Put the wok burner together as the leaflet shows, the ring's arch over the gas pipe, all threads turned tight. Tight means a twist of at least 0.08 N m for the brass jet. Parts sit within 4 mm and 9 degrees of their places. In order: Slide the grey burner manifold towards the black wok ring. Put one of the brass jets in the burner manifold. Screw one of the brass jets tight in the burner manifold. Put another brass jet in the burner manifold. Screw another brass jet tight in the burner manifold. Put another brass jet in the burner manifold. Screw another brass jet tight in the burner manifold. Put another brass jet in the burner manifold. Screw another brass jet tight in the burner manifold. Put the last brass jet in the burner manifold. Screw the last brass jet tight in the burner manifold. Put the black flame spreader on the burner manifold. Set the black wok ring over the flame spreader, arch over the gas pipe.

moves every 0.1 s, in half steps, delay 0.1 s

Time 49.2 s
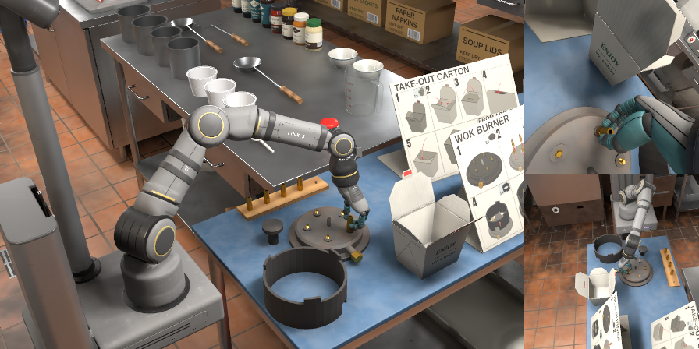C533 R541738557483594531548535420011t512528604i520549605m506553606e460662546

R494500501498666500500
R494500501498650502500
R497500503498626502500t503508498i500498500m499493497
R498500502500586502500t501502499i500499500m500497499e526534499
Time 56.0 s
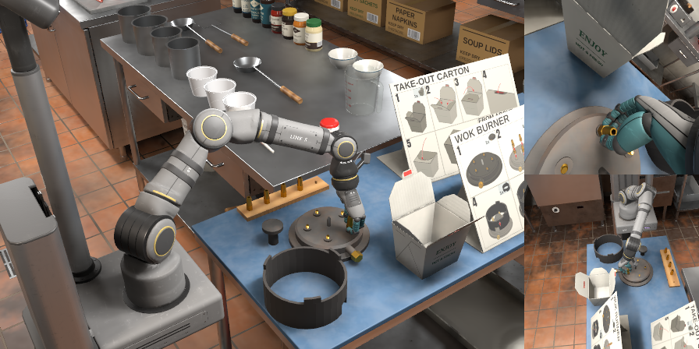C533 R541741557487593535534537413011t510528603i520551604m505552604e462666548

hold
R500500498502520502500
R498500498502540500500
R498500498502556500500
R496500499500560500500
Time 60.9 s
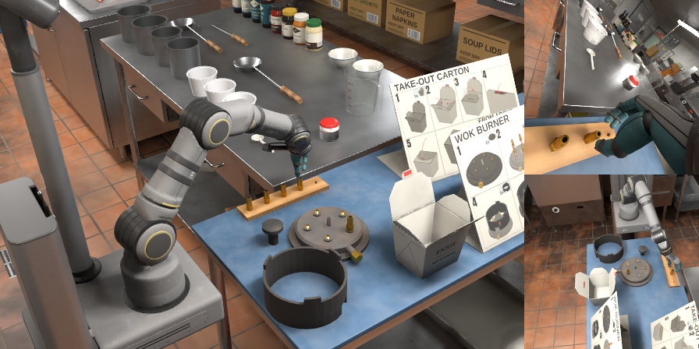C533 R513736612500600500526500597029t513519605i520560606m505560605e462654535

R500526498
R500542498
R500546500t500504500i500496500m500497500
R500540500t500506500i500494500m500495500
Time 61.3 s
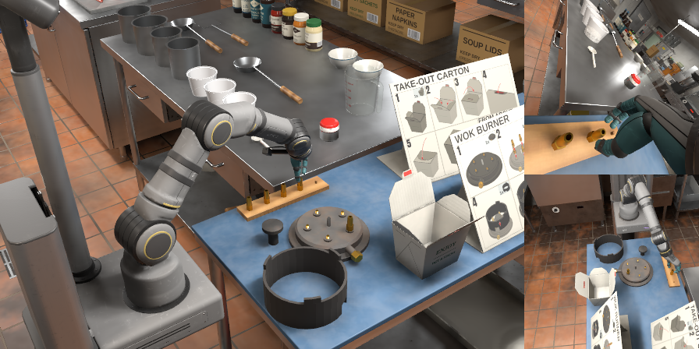C533 R513740612499600500526501597029t513519605i520560606m505560605e463655535

R502530500i500494500m500495500
Rt500505500i500494500m500495500
Rt500505500i500494500m500495500
Rt500505500i500494500m500495500
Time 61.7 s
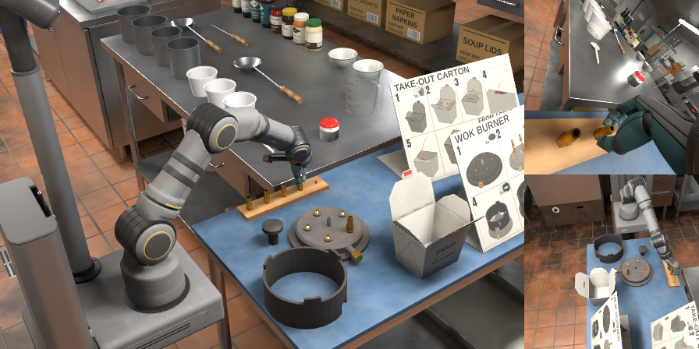C533 R513745612499600500526501597016t513525605i520553606m505554605e465657536

R500500498t500505500i500493500m500495500
Rt500506500i500496500m500495500
Rt500500499i500499499m500495500
Rt500505498i499495498m500498499
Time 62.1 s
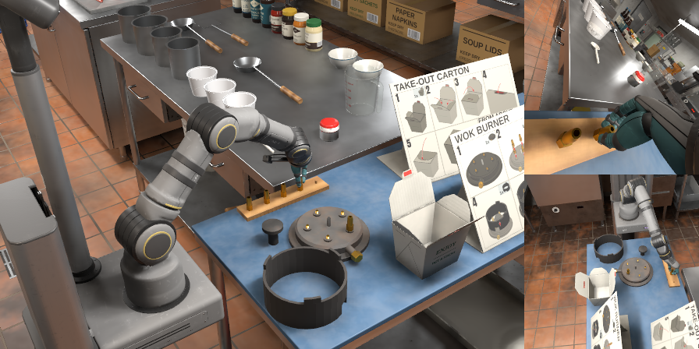C533 R513745612500600500526500597009t513528605i520549607m505550606e465657536

Rt501509497i499493498m500497498
Rt501511497i499493498
Rm500497498
R500498500
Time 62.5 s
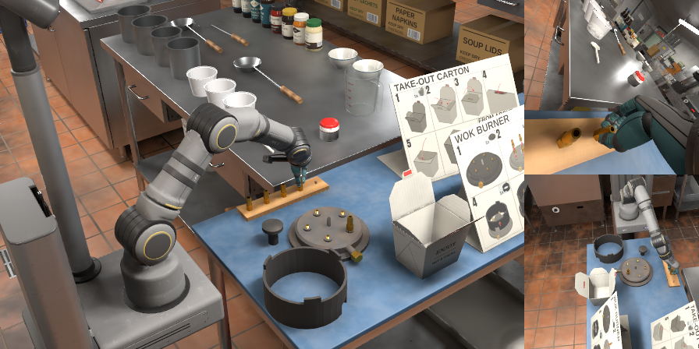C533 R513745612500600500526500597008t512528605i521548606m505549605e465657536

R500488500
R502474498502498500500
R504442491502494500500
R507416476502488500500
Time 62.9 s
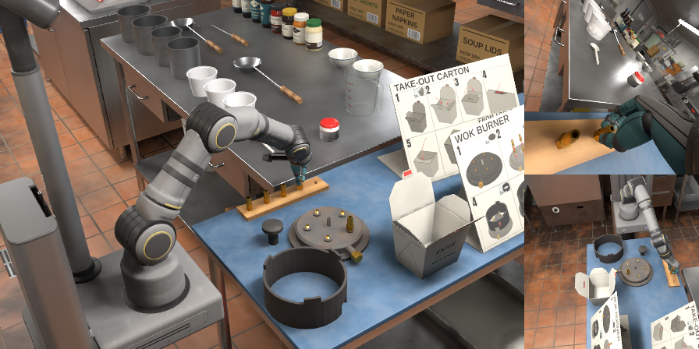C533 R512744612499600500526500597007t512529605i521548606m505549605e464657536

R514406440500468500500
R522412401500446500500
R531434367500428500500t503510497i498493498
R536452349500418500500t503511497m500496499
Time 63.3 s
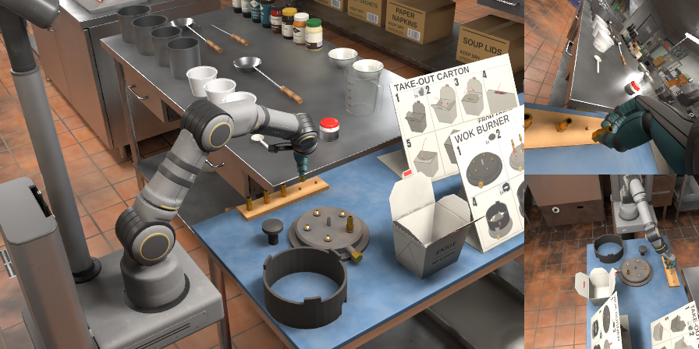C533 R514730603500600500509500600007t512529605i521548606m505549605e463652529

R538466341500412500500t503512496i498492497m500496498
R539472338500410500500
R539474336500410502500
R539480334500410502500
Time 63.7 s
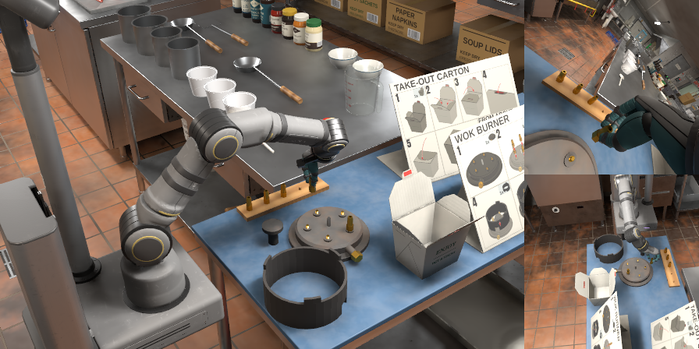C533 R519725583501600500470500596007t512529605i521548606m505549605e468652518

R537494337498412502500
R535514345498416502500
R526544380498434502500
R518566419498456502500
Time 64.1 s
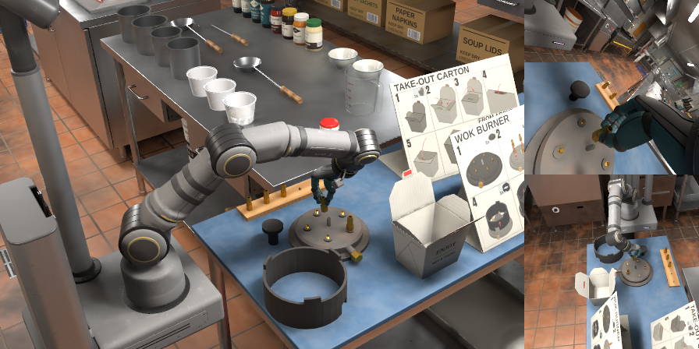C533 R526724556500600500427500569007t512529604i521548606m505549605e475657512

R509566457498476500500
R504552481
R501530494t503508497i498493497m500498499
hold
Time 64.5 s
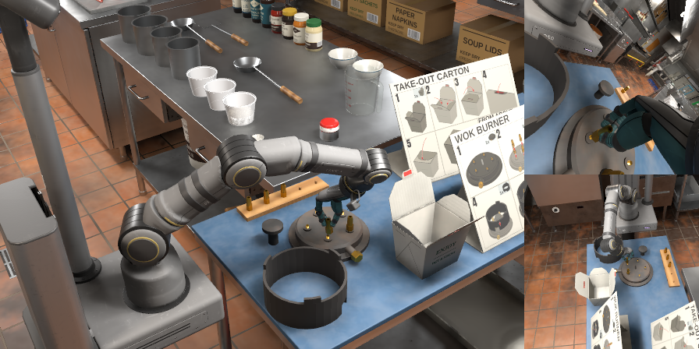C533 R527733549500600500418500558007t512529604i521548606m505549605e480663511

R500506500500500500500
Rt503509498
hold
hold
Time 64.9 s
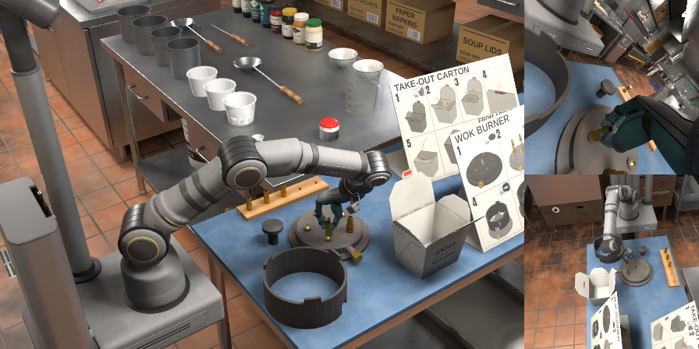C533 R527734549500600500418500557007t513529604i521548606m506549605e481664511

hold
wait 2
R500500502
R499502504498500502500
R497506507495500503500
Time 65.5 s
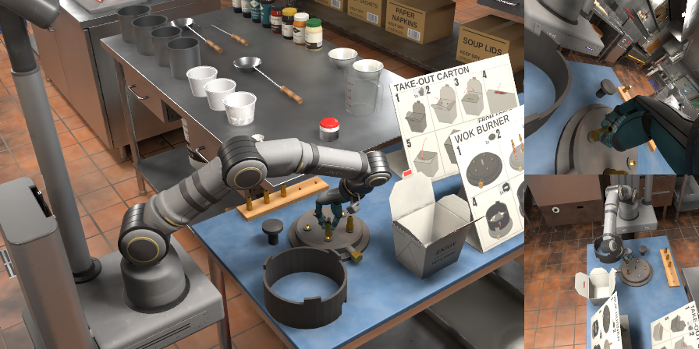C533 R527734549500600500418500557007t514529605i521548606m506549605e481664511

R496508509493500506500
R497510507
R499512504
R500512502
